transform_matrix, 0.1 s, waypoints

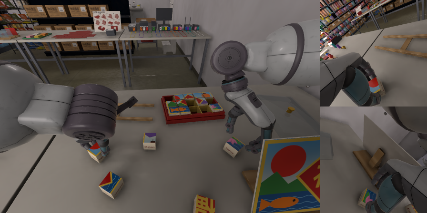R 441 -368 80, 0 -1 -100, -96 -28 0, 52, tips 21 21 153, 30 94 155, 6 94 155. L 580 83 44, 0 0 -100, -77 -63 0, 41, tips 21 -27 153, 30 -88 155, 6 -88 155. Base. Camera 267 -28 430, 73 -25 -63, -33 -94 0
right matrix: 0.279 -0.960 -0.001 0.441 -0.960 -0.279 -0.008 -0.368 0.007 0.003 -1.000 0.080; gripper: 0.052; thumb: 0.021 0.021 0.153; index: 0.030 0.094 0.155; middle: 0.006 0.094 0.155
left matrix: 0.632 -0.775 -0.004 0.580 -0.775 -0.632 -0.003 0.083 0.000 0.004 -1.000 0.044; gripper: 0.041; thumb: 0.021 -0.027 0.153; index: 0.030 -0.088 0.155; middle: 0.006 -0.088 0.155
base: 0.000 0.000 0.000

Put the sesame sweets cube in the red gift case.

right matrix: 0.282 -0.959 0.008 0.441 -0.959 -0.282 -0.003 -0.368 0.005 -0.007 -1.000 0.070; gripper: 0.053
left matrix: 0.627 -0.779 0.002 0.579 -0.779 -0.627 -0.002 0.082 0.002 0.000 -1.000 0.068; gripper: 0.025; thumb: 0.023 -0.039 0.151; index: 0.030 -0.081 0.154; middle: 0.006 -0.086 0.154
